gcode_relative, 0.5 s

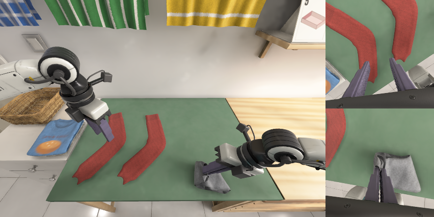R 307 -171 850, 8 40 -91, -18 -90 -41, 4. L 393 214 970, 0 0 -100, -49 -87 0, 49. Base. Head 0 45. Camera 152 0 1341, 71 0 -71, 0 -100 0

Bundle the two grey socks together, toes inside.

T1 G91 G1 X-3.8 Y-17.2 Z-19.1 A9.6 B-2.0 C0.0 S3.3
